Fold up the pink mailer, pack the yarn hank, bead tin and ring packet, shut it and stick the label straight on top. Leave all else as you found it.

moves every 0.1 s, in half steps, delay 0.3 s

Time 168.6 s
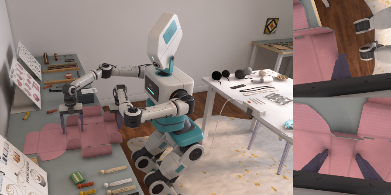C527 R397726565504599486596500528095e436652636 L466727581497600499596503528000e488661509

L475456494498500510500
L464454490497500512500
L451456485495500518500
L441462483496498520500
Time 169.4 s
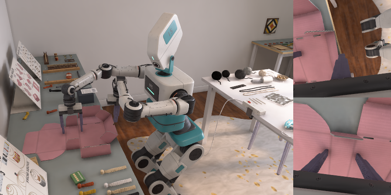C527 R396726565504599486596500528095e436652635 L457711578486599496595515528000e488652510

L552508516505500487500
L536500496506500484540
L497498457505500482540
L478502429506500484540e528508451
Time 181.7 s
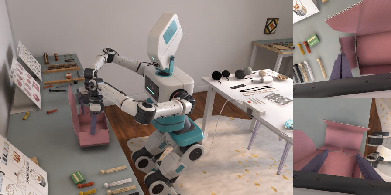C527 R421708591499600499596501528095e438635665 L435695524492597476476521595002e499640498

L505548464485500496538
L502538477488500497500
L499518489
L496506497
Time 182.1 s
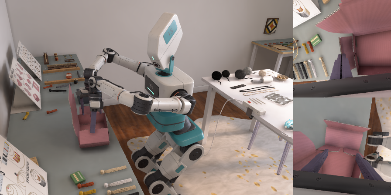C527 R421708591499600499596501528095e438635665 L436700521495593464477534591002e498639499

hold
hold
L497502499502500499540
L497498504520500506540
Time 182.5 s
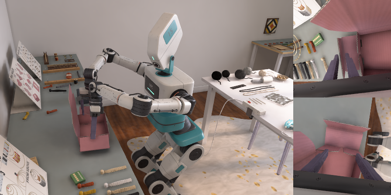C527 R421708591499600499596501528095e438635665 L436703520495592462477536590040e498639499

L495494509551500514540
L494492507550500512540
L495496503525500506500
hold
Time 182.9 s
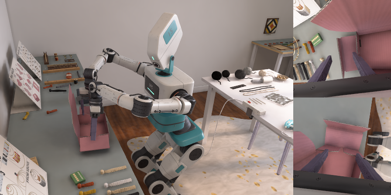C527 R421708591499600499596501528095e438635665 L436702521492596473476524594090e503642492

hold
hold
hold
hold
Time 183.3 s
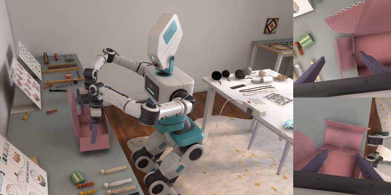C527 R421708591499600499596501528095e438635665 L436701522488599490475506597120e507644488

L496506502
hold
L497504499
hold
hold
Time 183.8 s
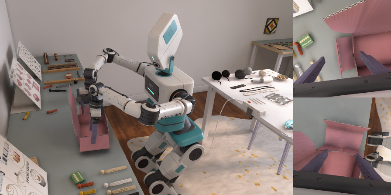C527 R421708591499600499596501528095e438635665 L436701522488599490475507597120e506644488

L479516492528500513500
L463530487556500529500e571560434
L462540480565498531500e577574437
L463538491564496528500e567576455
L466532507560496525500e549572473
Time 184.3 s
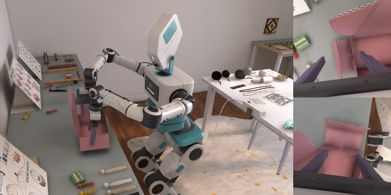C527 R421708591499600499596501528095e438635665 L432704520478597511476484596120e514650481

L473520522554496521488
L480498529540496514500
L485476534527496511477
L488466535520496510500
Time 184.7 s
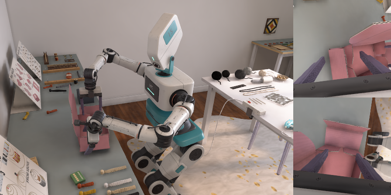C527 R421708591499600499596501528095e438636665 L425710522461577551481439577120e525666474

L490470531518494509500
L488476536513494509500
L486484542512494507470
L489490529509496505500
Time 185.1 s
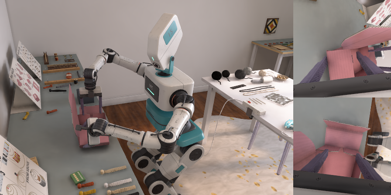C527 R421708591499600499596501528095e438636665 L423704529453563561484425564097e528670473

hold
L498504501
L497508504496500500495
L496522506472492502500
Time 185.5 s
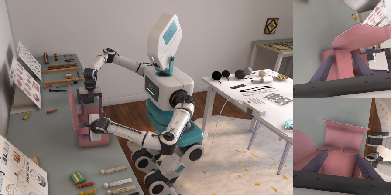C527 R421708591499600499596501528095e438636665 L422701535448558563485421560067e529671473

L496534511449482504493
L496534511439480507500
L496530511435484508490
L494530505433486512500
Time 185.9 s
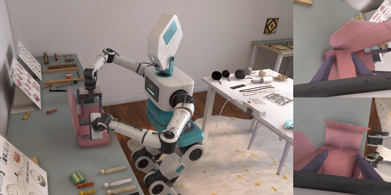C527 R421708591499600499596501528095e438636665 L422704535443568546482435574056e528665473

L491530504434490515488
L492534497441494515500
L492536497450498512490e446500536
L492536493468500511500
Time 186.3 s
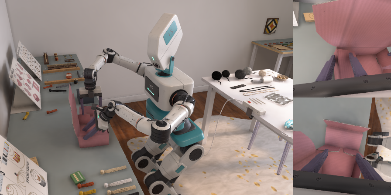C527 R421708591499600499596501528095e438636665 L421709535432573499476478595036e516657479

L494530496485500509500
L496524495495500504500
hold
L498516496
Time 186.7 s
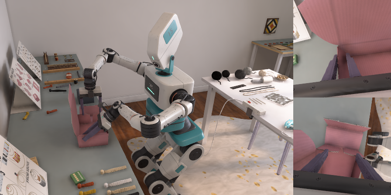C527 R421708591500600499596501528095e438635665 L420714534425563480475502597028e509659484

hold
hold
L500520487498498501500
L502526477496498506497
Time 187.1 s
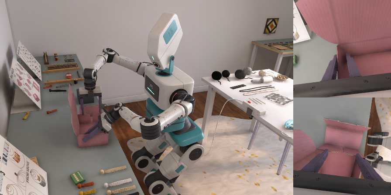C527 R421708591500600499596501528095e438635665 L420715534424562481476501597028e509660484

L505528469491498504500
L504528467489498501500
L502532472
L501536479495496498487
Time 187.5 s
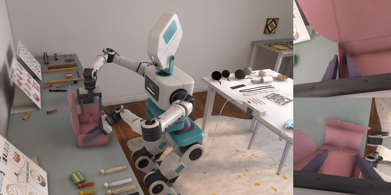C527 R421708591500600499596500528094e438635665 L420717532421558481477502597026e511662482

L500534482
L503538479
L502542477e497512504
L502544477
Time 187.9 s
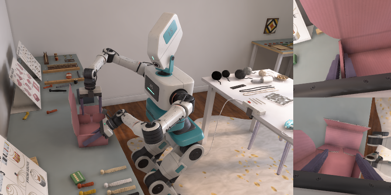C527 R421708591500600499596501528094e438635665 L421720531420557480478503597014e512665482

L502540475
hold
hold
hold
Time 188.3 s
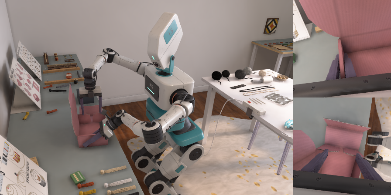C527 R421708591500600499596500528095e438636665 L421722531422560481478503597014e512664482

R499510503
R498494505504494498473
R492472521501468502500
R487456539498442505468
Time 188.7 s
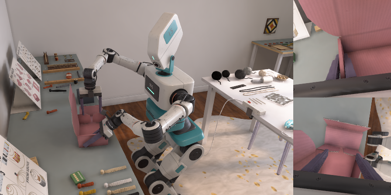C527 R421708592501600499596500528095e438636665 L421722531423560481478503597014e512664482

R484472545498428510500
R480494542496422511463 L496530482
R479504541496422511500e512514558
R479504541497422512460e516512557 L496530482
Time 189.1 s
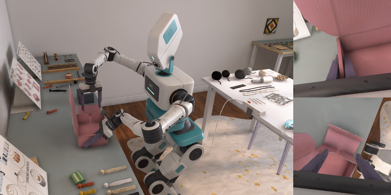C527 R419701599496600498578505562095e440635673 L421723530424561479477504597013e512664482

R478502539499422512467
R478504539498422510483
R482508537498424510500
R484518532498432510491
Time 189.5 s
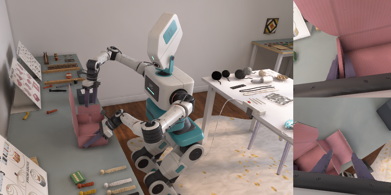C527 R415701609490599491528512595054e443639687 L422723530424561479477504597013e512664482

R491548513498456505500
R497572499501482502460
R499552494
R498518496500500500500e500498500
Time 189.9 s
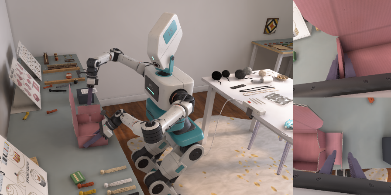C527 R412706615490598483479515597040e446645696 L422723530424561479477504597013e512664482

hold
R495498503503504501500
R496482497512504503500
R499462487522504505500
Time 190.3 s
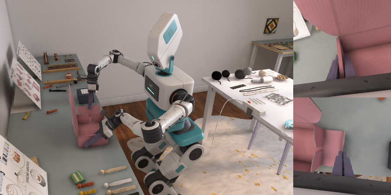C527 R413712614490598482476515596002e446647696 L422723530424562479477504597013e511663482

R502452475528506507500
R504450465529506506500
R507452455528504507500
R509456445525504506500
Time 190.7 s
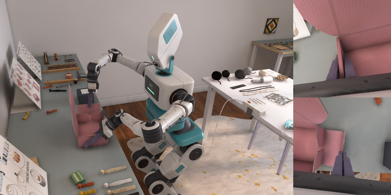C527 R414704611486599499475497597002e442641686 L422723530424561480477503597014e512663482

R511464439518504505500
R511478444512504503500
R501502479511504504500e504486456
R491526518511506504500
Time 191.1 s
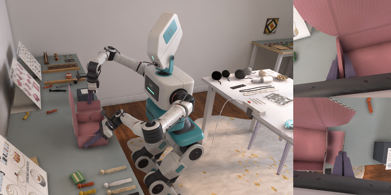C527 R416694600481596519476477594002e439632664 L422723530424562480477504597013e512663482

R487542533511506504500
R488548530512504503538
R492532517510504502500
hold
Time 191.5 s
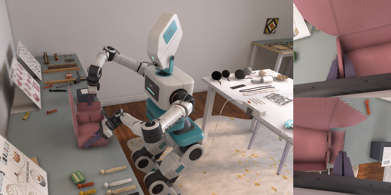C527 R415699603479594527476468592002e439631659 L422723530424562479477504597013e512663482

hold
hold
R499504498
R499502498495502498540
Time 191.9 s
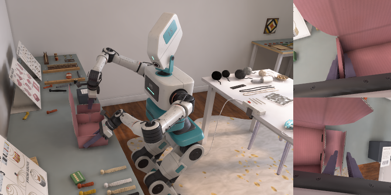C527 R415702605478592531478464591040e438632658 L422723530424562479477504597013e512663482

R498498492470500492540
R500492487445500486540
R500492491459500488540
R498496496485500496500
